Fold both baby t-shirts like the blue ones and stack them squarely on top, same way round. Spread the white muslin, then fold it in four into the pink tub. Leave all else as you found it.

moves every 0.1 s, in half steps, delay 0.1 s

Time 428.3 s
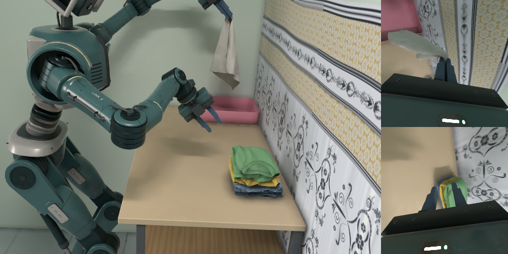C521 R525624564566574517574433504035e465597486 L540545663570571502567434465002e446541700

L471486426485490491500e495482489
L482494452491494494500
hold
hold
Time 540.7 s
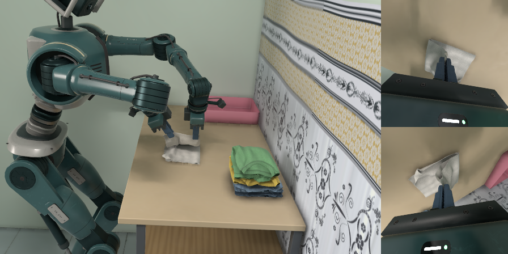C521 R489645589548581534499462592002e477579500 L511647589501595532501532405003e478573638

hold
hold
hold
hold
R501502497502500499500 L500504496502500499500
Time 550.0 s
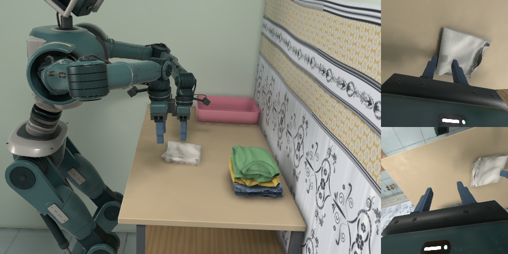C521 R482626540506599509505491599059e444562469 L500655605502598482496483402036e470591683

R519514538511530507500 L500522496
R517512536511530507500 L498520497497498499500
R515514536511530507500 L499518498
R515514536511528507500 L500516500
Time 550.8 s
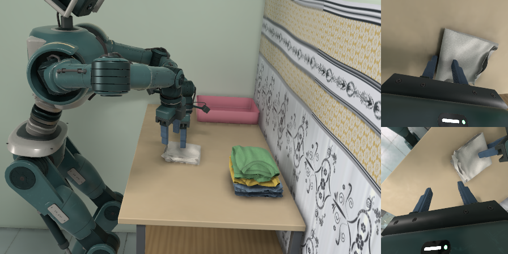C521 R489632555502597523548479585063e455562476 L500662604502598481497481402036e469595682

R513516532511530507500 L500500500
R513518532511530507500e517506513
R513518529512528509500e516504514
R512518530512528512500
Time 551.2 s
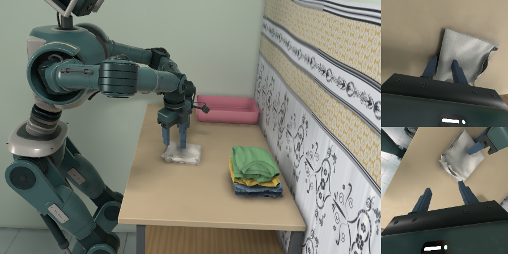C521 R492636562502595531568475569065e460563480 L500662604503598481498481402036e469595682

R512518530510528513500
R512518530511528514500
R512520530511528514503
R512522530511528514500
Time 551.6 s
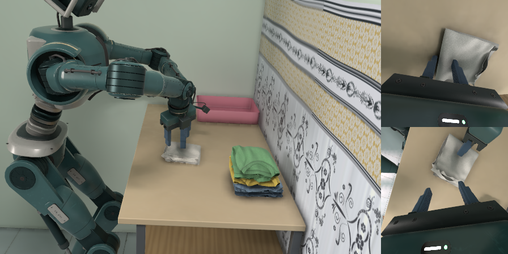C521 R495640569500592538583479552068e464566483 L500662604503598481498481402036e469595682

R511522529511526514500
R511522529511526514500
R512522528511528514500
R511522526509528515500
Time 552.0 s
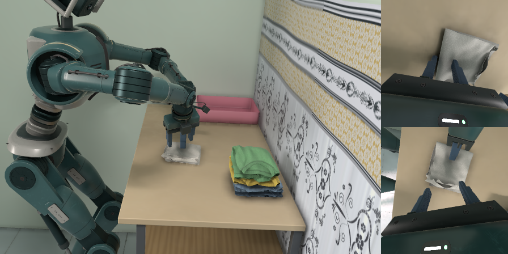C521 R497644574498590544592484536068e467569486 L500662604503598481498481402036e469595682

R509524527509528515500
R509524527511528514500
R508526525511528514500e512512516
R508524525511528514500e512514516
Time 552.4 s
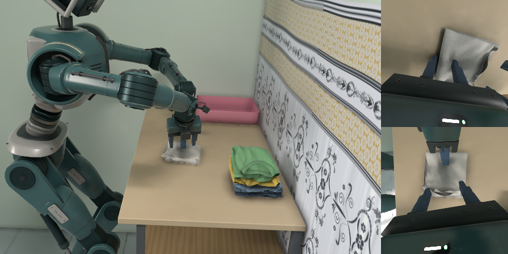C521 R499649579498586551599493515068e470573489 L500662604503598481498481402036e469595682

R509524523510526513500e510516513
R504514514507516507500
R502506503502506503500
hold
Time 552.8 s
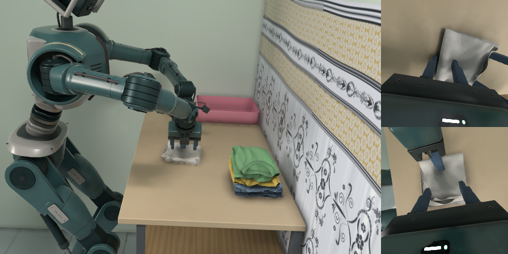C521 R500653583500583556600500500068e472575491 L500662604503598481498481402036e469595682

hold
L500502500
L500504500
hold
hold
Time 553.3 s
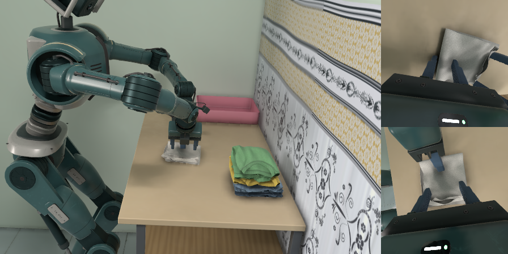C521 R500653583500583556600500500068e472576491 L500662604503598481498481402036e469596682

L500504500
L500506500
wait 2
R500512504
R500522507 L500508500504500500500
R500524507 L500508500506500499500
R502520503 L500508500506500499500
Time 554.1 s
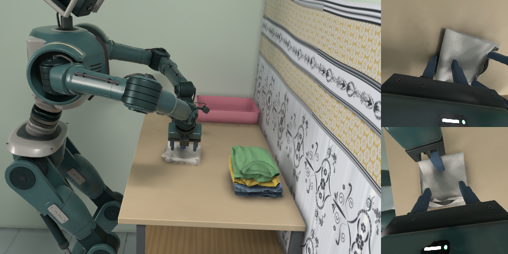C521 R500655584500583556600500500068e472577492 L500662604503598483498483402036e470595682

R501518502 L500508500504500500500
R501514502 L500508500505500501500
R500508500
R501504497
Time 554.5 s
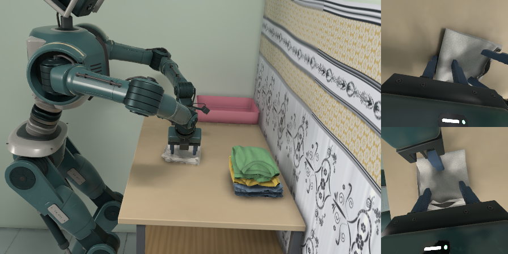C521 R500659584500583556600500500068e473579493 L500663604503599487498487401036e471595680

R500502496
R500502496
R500504493
R501504490
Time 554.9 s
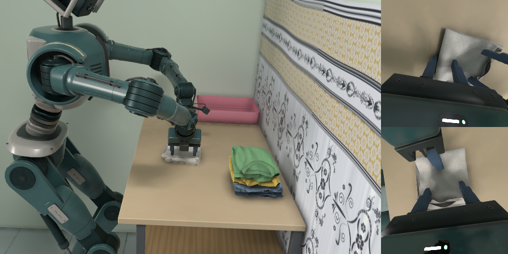C521 R500659584500583556600500500068e473579493 L500663604503599488498488401036e471595679

R501502490
R500500488
R501500486
R501502483
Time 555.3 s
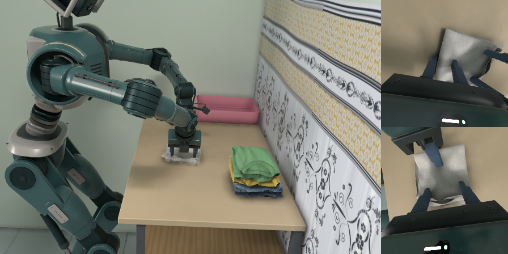C521 R500660582500583556600500501068e472579491 L500663604503599488498488401036e471595679

R501502483
R500502481
R502500480
R502500480
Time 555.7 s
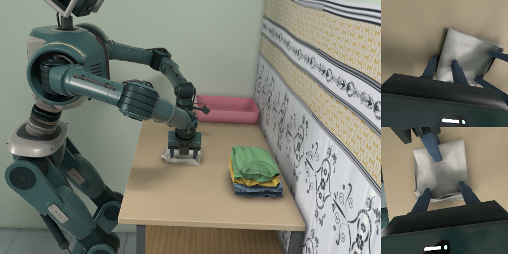C521 R500660578500583556600500500068e470580488 L500663604503599488498488401036e471595679

R501500486
hold
hold
hold
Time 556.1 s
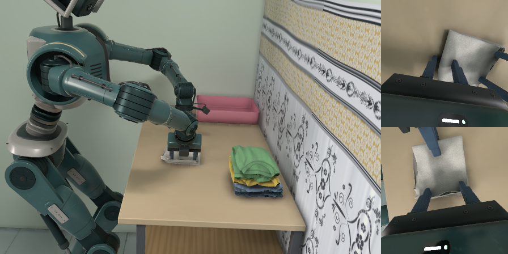C521 R500660575500583556600500500068e468580486 L500663604503599488498488401036e471595679

R501500497
R501500495
R502500492
R502500492
R502500492
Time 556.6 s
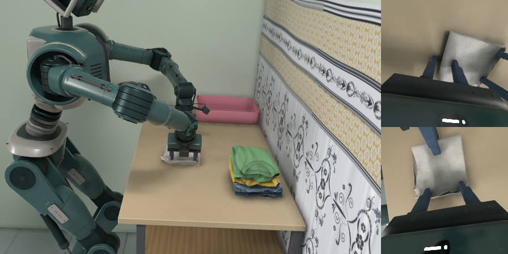C521 R500660574500583556600500500068e467580486 L500663604503599488498488401036e471595679

R499500491
R499500491
R499500491
R502500492
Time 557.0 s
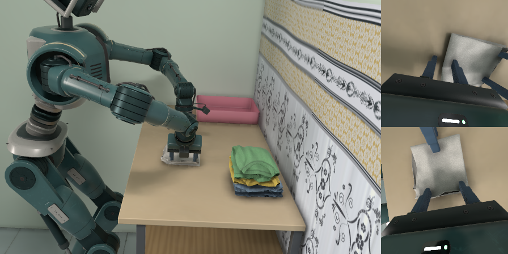C521 R500660572500583556600500500068e466580484 L500663604503599488498488401036e471595679

R501500490
R501498490
R500494488
R501492490
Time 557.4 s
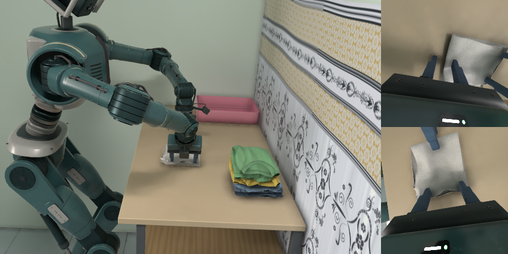C521 R500659570500583556600500500068e465581483 L500663604503599488498488401036e471595679

R500488488
R500484488
R500480488
R500476488
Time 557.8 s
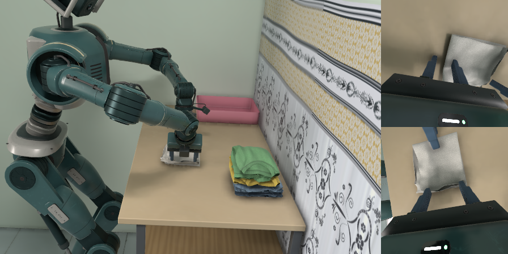C521 R500656567500583556600500500068e463579480 L500663604503599488498488401036e471595679

R502476487
R502484492
R501494497
hold
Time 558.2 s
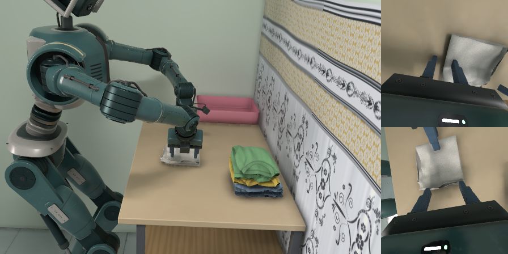C521 R500652566500583556600500500068e461578479 L500663604503599488498488401036e471595679

hold
R495490489496490493500 L500496500502498499500
R492480479492478486500e490476492 L500488500504496500500
R489474474490474483500e487474489 L499482498506496499500
R487476475488474484500e487482489 L498486497504496500500
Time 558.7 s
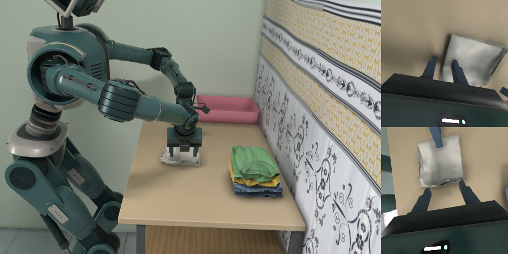C521 R499650564500584554600495508068e460576477 L500662604503599490499490401036e471594679

R487478475488474484500 L498494492503498501500
R488476477489474481500 L496496486
R486478478489474481500 L495500484
R486478478488474484500 L496502486
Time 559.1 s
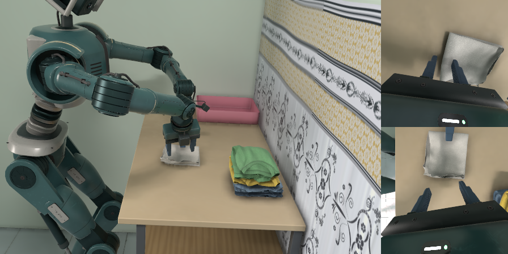C521 R497645559501589547595484527068e456572475 L500660603503600492501492400036e472592676

R486480478489470486500 L499504491
R487480480488468488500 L500508496
R486482481489468490500 L499510498
R486482481489468490500 L500514500
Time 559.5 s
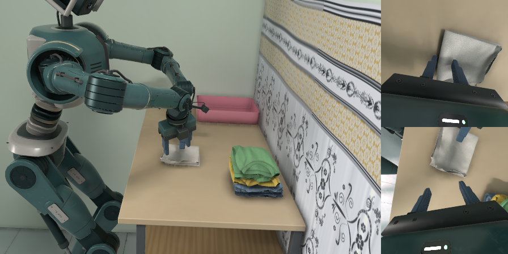C521 R494640554502592539583477551068e452570472 L499661600503600492501492400036e473593675

R485482479488468488500 L500512500
R486482481488466488500 L500510500
R486482481488466488500
R484484482488468488500e489486497
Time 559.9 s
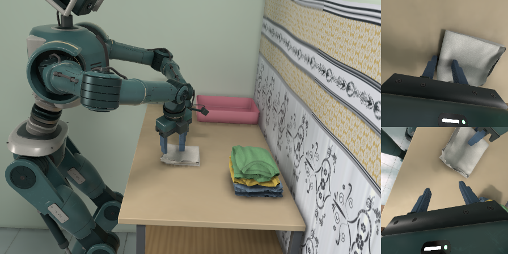C521 R491637550501595532569476568068e450569471 L499663601503600492501492400036e473594674

R484484482488468488500
R483482484488468491500
R485482483488468491500
R482486483488466488500
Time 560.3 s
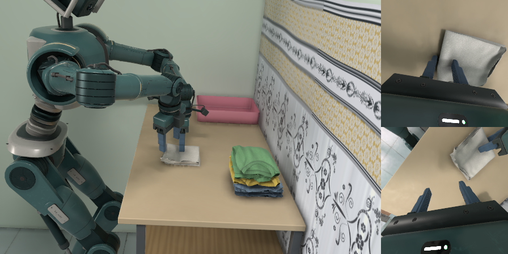C521 R488633546502597525549477584068e448567470 L499663601503600492501492400036e473595674

R484486482488466488500
R483486484488468488500
R483488484488468488500
R483488484488468488500
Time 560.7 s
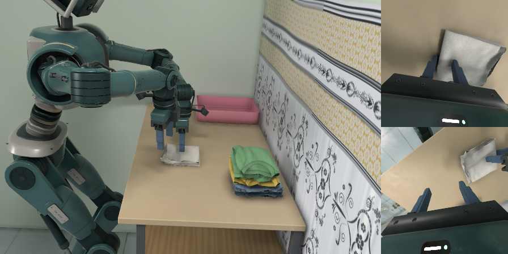C521 R484630543505598518526482595068e445566468 L499663600503600492501492400036e473595675

R482488485489468490500
R484490489489470490500
R490494492492480495500
R495498496496492498500
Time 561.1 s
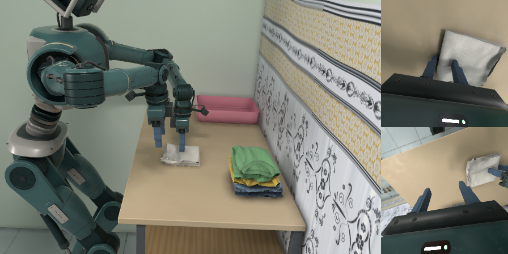C521 R481628540510599512502488599068e442566467 L499663600503600492501492400036e473595675

R500500500
hold
hold
L500502500
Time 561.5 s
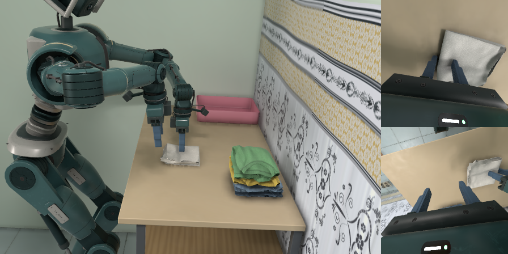C521 R480628539511599510499490599068e442566467 L499663601503600492501492400036e473595675

hold
L500504500
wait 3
L500506500
hold
hold
L501506497500500500495
L501506497500500500491
L499506491e502494496
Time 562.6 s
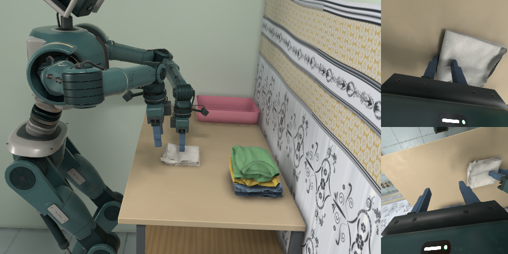C521 R480628539511599510499490599068e442566467 L499663601503600493501493400028e473595674

L499506491497500499493e502494496
L501506490e501502495
L500504493497500499495
L499504491
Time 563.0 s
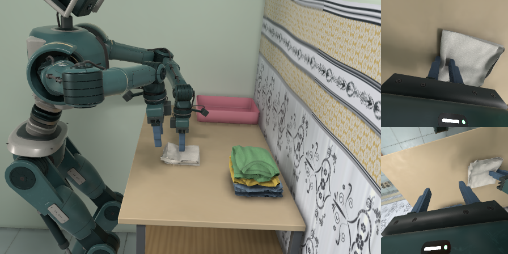C521 R480628539511599510499490599068e442566467 L499663600503600493501493400017e473594673

hold
hold
L500504496
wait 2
L500504496500500500495
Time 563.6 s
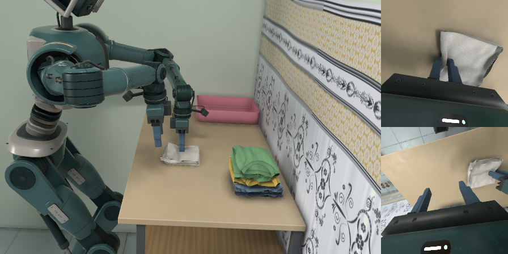C521 R480628539511599510499490599068e442566467 L499663599503600492501492400017e473594673

L500504496500500500491
L500504496
L500506496498500501496
L500506496
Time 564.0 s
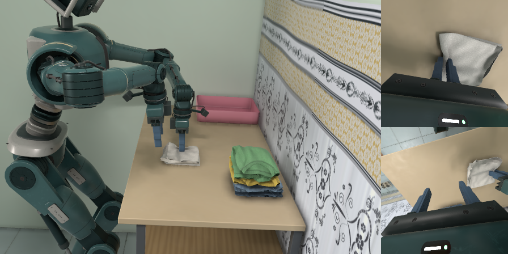C521 R480628539511599510499490599068e442566467 L499663598504600492501492400010e474594672

L500506496500500500495
L500506496
L500506496
hold
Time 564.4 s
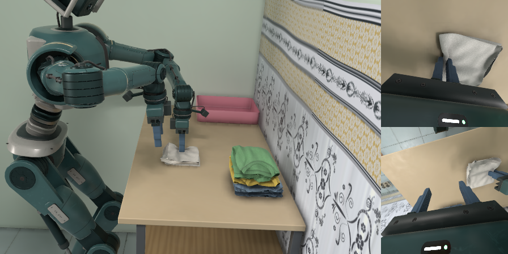C521 R480628539511599510499490599068e442566467 L499663597503600492500492400009e474594672

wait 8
L500500500
L500494500
L500486500
L500480500
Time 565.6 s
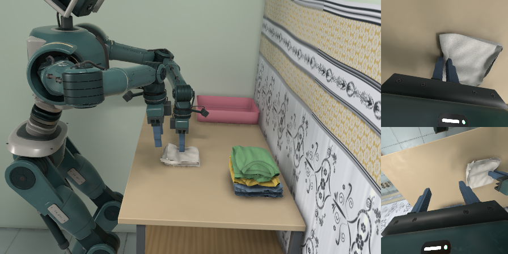C521 R480628539510599510499490599068e442566467 L499663597503600492500492400009e474594672

L500478500
L500478500
L502476499503500501500
L502474499
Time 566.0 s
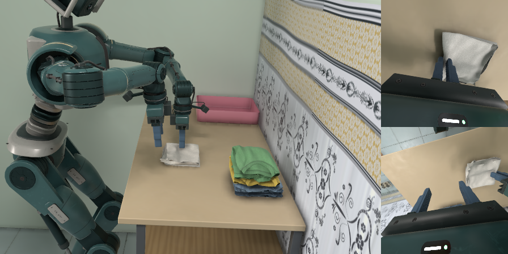C521 R480628539510599510499490599068e442566467 L499658597503600492501492400009e474592672

L502472499
L502470499
L502466499502500499500
L502466499503500501500
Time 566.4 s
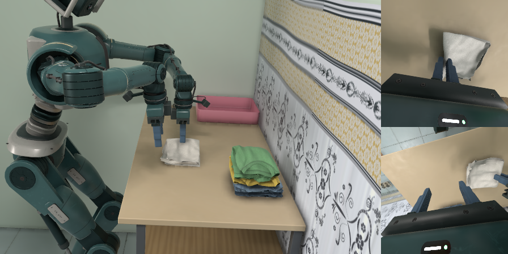C521 R480628539511599510499490599068e442566467 L500652597503600493501493400009e475589672

L502464499
L504464500
L502478499502500499500
hold
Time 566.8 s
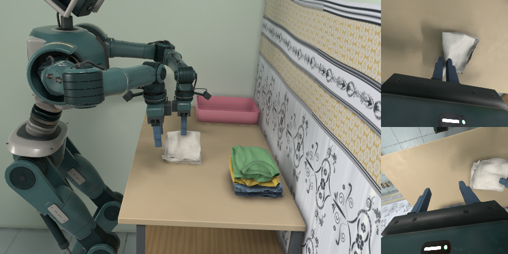C521 R480628539510599510499490599068e442566467 L500645597503600494501494400009e475585671

hold
L500500500
hold
L501494497
L500486496
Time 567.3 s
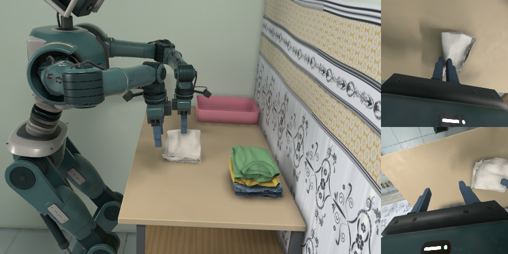C521 R480628539510599510499490599068e442566467 L500644597503600495501495400009e475585671

L501480495
L501480495
L500480496501500502500
L499480498
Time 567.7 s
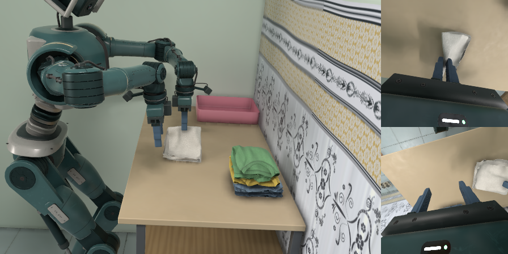C521 R480628539510599510499490599068e442566467 L500640596503600495501495400009e476583670

L501478497502500499500
L502478499
L502478499e502480496
L502478499501500502500
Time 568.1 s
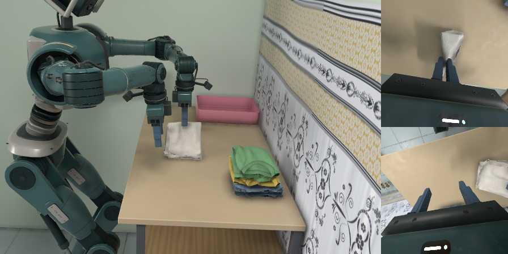C521 R480628539510599510499490599068e442566467 L500636595503600496501496400009e476581669

L503476501503498501500
L501478502
L502478503502496499500
L504478507
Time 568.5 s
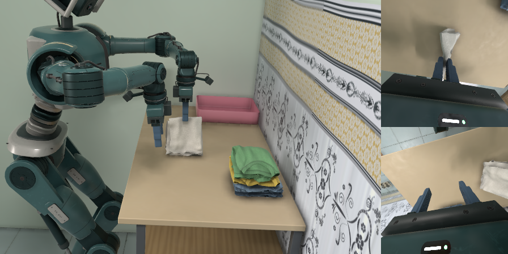C521 R480628539510599510499490599068e442566467 L501631595503600497502497400009e476577668

L505476509499496498500
L505476511500496500500
L503476512502496499500
L506476513502496499500
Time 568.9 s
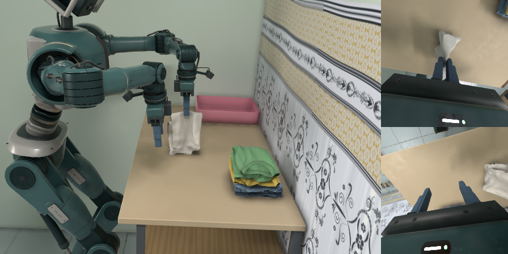C521 R480628539510599510499490599068e442566467 L502626597504600497505497400009e476575670

L507476515502496499500
L508476516502496499500
L505482511
L501490506
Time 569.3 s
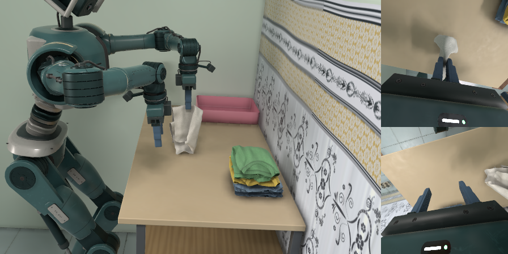C521 R480628539510599510499490599068e442566467 L503621600505600499508498400008e475572671

hold
L500500500
hold
hold
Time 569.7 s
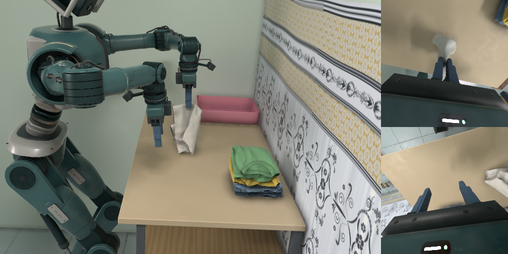C521 R480628539510599510499490599068e442566467 L503620601505600499508498400008e475572672

hold
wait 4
L500506504499500498500
L501512509498502497500
L502518511497504495500
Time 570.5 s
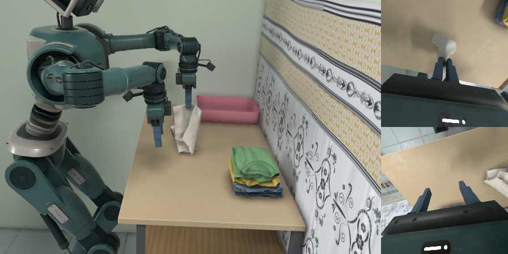C521 R480628539511599510499490599068e442566467 L503621601506600498507498400008e475572672

L502518511499504494500
L500518512499504494500
L500518512
L501520513498502497500
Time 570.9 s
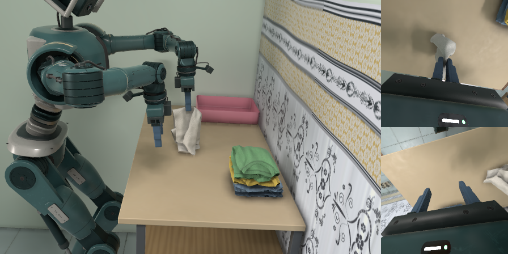C521 R480628539510599510499490599068e442566467 L503625604510599497504496400009e474574676

L501520513497504495500
L500520516
L500520516497502499500
L503522517497500499500
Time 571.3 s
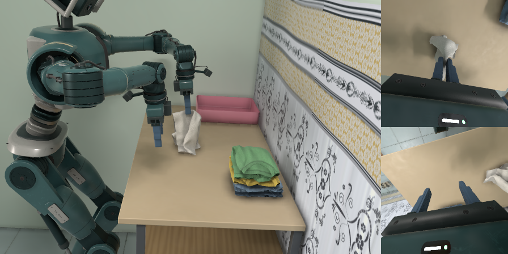C521 R480628539511599510499490599068e442566467 L503629607512599495502494400009e472577680

L503524520497500499500
L501524521497500499500
L501524521e489506523
L501524521499500498500
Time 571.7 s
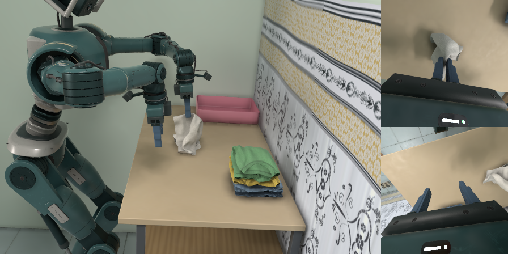C521 R480628539511599510499490599068e442566467 L504634611513599493502492400008e470580684

L503524520497502499500
L501526521497502499500
L502526522497500499500
L501524521
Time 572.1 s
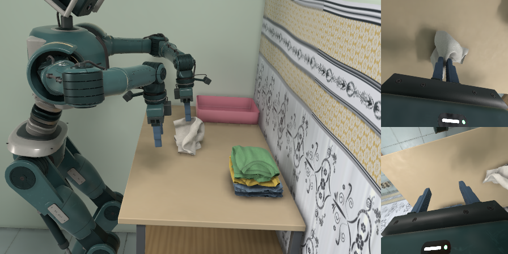C521 R480628539510599510499490599068e442566467 L504639615513599491501491400008e468582688

L501522521497500499500
L501522521
L501522521497502502500
L499522517498502504500
